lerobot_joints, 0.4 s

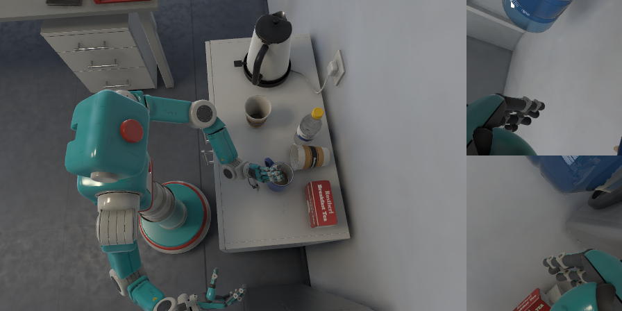R joints -9 26 56 125 -85 58 -121, 295 -295 238, 59 80 11, 81 -58 -10, 63, tips 10 -8 81, 14 69 82, 3 70 83, -8 70 80, -19 69 68. L joints 72 10 -112 68 -73 -82 91, 461 -25 165, 97 9 24, 12 64 -76, 63, tips 10 9 81, 14 -71 82, 3 -71 82, -9 -71 79, -18 -69 68. Torso joints 330. Camera 307 -246 1018, 3 31 -95, 100 -9 0
{"right_j1.pos": -8.6, "right_j2.pos": 26.3, "right_j3.pos": 56.3, "right_j4.pos": 124.6, "right_j5.pos": -84.6, "right_j6.pos": 58.1, "right_j7.pos": -120.8, "right_grip.pos": 100, "right_thumb_x.pos": 9.8, "right_thumb_y.pos": -7.6, "right_thumb_z.pos": 81.3, "right_index_x.pos": 13.9, "right_index_y.pos": 69.4, "right_index_z.pos": 82.1, "right_middle_x.pos": 2.6, "right_middle_y.pos": 69.8, "right_middle_z.pos": 82.7, "right_ring_x.pos": -8.3, "right_ring_y.pos": 70.1, "right_ring_z.pos": 80.3, "right_little_x.pos": -18.6, "right_little_y.pos": 68.6, "right_little_z.pos": 67.6, "left_j1.pos": 72.2, "left_j2.pos": 10.2, "left_j3.pos": -111.8, "left_j4.pos": 68.3, "left_j5.pos": -72.9, "left_j6.pos": -82.1, "left_j7.pos": 91.5, "left_grip.pos": 100, "left_thumb_x.pos": 9.8, "left_thumb_y.pos": 9.1, "left_thumb_z.pos": 80.7, "left_index_x.pos": 13.9, "left_index_y.pos": -70.5, "left_index_z.pos": 81.7, "left_middle_x.pos": 2.6, "left_middle_y.pos": -71.1, "left_middle_z.pos": 82.5, "left_ring_x.pos": -8.7, "left_ring_y.pos": -71.0, "left_ring_z.pos": 79.3, "left_little_x.pos": -18.1, "left_little_y.pos": -68.7, "left_little_z.pos": 67.5, "t1.pos": 329.6}

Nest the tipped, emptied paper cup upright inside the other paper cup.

{"right_j1.pos": -8.6, "right_j2.pos": 26.3, "right_j3.pos": 56.3, "right_j4.pos": 124.5, "right_j5.pos": -84.6, "right_j6.pos": 58.2, "right_j7.pos": -120.9, "right_grip.pos": 100, "right_thumb_x.pos": 9.8, "right_thumb_y.pos": -7.6, "right_thumb_z.pos": 81.3, "right_index_x.pos": 13.9, "right_index_y.pos": 69.4, "right_index_z.pos": 82.1, "right_middle_x.pos": 2.6, "right_middle_y.pos": 69.8, "right_middle_z.pos": 82.7, "right_ring_x.pos": -8.3, "right_ring_y.pos": 70.0, "right_ring_z.pos": 80.3, "right_little_x.pos": -18.6, "right_little_y.pos": 68.6, "right_little_z.pos": 67.6, "left_j1.pos": 73.4, "left_j2.pos": 14.3, "left_j3.pos": -103.9, "left_j4.pos": 81.2, "left_j5.pos": -62.5, "left_j6.pos": -81.3, "left_j7.pos": 87.8, "left_grip.pos": 54, "left_thumb_x.pos": 9.9, "left_thumb_y.pos": -11.4, "left_thumb_z.pos": 81.8, "left_index_x.pos": 13.9, "left_index_y.pos": -51.4, "left_index_z.pos": 82.9, "left_middle_x.pos": 2.6, "left_middle_y.pos": -50.8, "left_middle_z.pos": 82.5, "left_ring_x.pos": -8.6, "left_ring_y.pos": -52.3, "left_ring_z.pos": 80.2, "left_little_x.pos": -18.2, "left_little_y.pos": -53.9, "left_little_z.pos": 72.2, "t1.pos": 329.7}
